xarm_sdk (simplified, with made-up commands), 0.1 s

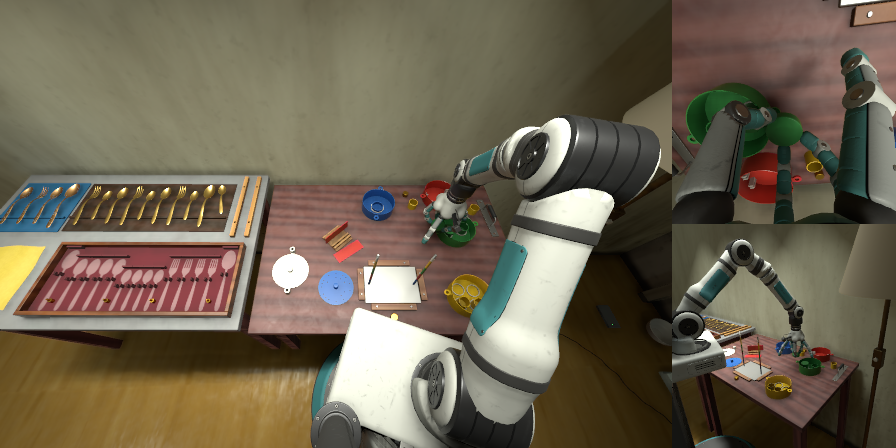R 593 16 90, -1 1 -100, 66 75 0, 41, tips 0 -28 147, 95 -31 142, 17 23 146, -17 23 147, -95 -30 142. Base. Camera 9 209 847, 51 17 -84, 32 -95 0
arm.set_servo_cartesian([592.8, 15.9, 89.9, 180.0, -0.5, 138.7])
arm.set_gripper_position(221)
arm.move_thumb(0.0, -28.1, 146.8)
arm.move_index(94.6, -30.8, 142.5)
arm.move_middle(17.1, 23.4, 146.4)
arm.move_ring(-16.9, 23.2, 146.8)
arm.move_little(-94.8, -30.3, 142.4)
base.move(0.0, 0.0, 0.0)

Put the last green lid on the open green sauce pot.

arm.set_servo_cartesian([618.1, -31.0, 91.2, 180.0, 0.1, 143.8])
arm.set_gripper_position(142)
arm.move_thumb(0.0, -22.0, 144.6)
arm.move_index(94.3, -30.6, 142.7)
arm.move_middle(14.2, 19.5, 144.5)
arm.move_ring(-13.8, 18.8, 144.8)
arm.move_little(-94.4, -30.1, 142.6)
base.move(0.2, 0.3, 0.0)
